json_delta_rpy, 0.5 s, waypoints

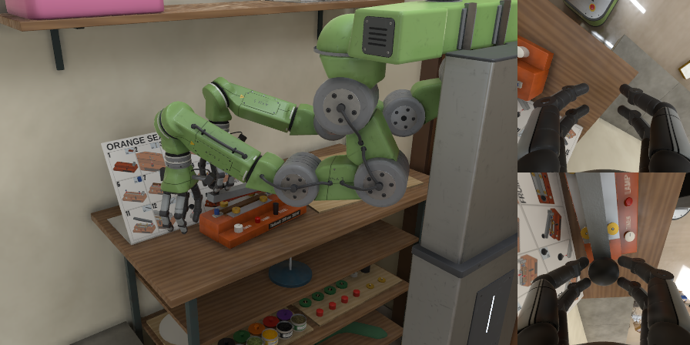R 525 244 162, -2 10 -99, -100 0 2, 41, tips 18 -29 146, 18 28 146, -18 29 147, -18 -29 147. L 394 417 153, 0 0 -100, -57 82 0, 43, tips 19 30 146, 18 -29 147, -18 -30 146, -18 30 147. Base. Camera -572 876 716, 75 -54 -38, -58 -81 -1

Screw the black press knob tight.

{"right": {"position": {"x": 0.1, "y": -0.1, "z": -0.5}, "rotation": {"roll": -0.3, "pitch": -2.7, "yaw": 24.1}, "thumb": {"thumb_x": 0.0, "thumb_y": -0.1, "thumb_z": 0.0}, "index": {"index_x": 0.0, "index_y": -0.3, "index_z": -0.1}, "middle": {"middle_x": 0.0, "middle_y": 0.1, "middle_z": -0.1}, "ring": {"ring_x": 0.0, "ring_y": 0.2, "ring_z": -0.1}}, "left": {"position": {"x": -0.1, "y": 0.1, "z": -0.1}, "grip": 0.35, "thumb": {"thumb_x": 0.0, "thumb_y": 0.4, "thumb_z": 0.0}, "index": {"index_x": 0.0, "index_y": 0.1, "index_z": 0.1}, "middle": {"middle_x": 0.0, "middle_y": -0.1, "middle_z": -0.1}, "ring": {"ring_x": 0.0, "ring_y": 0.3, "ring_z": -0.1}}, "base": {"forward": 0.1, "left": -0.2, "turn_left": 0.0}}
